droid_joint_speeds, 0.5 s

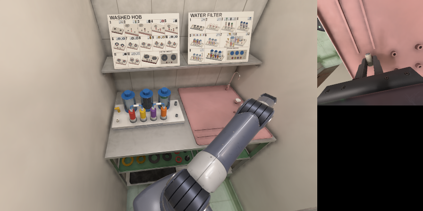R joints 75 76 30 0 75 -146, 231 -639 39, 0 0 -100, 94 -33 0, 19. Torso joints 509. Base. Camera 14 116 738, 64 -30 -70, -43 -90 0

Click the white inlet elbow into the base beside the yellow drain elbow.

[0.00, -0.04, 0.00, 0.00, 0.03, 0.00, 0.92, 0.000, 0.000, 0.000, 0.000]
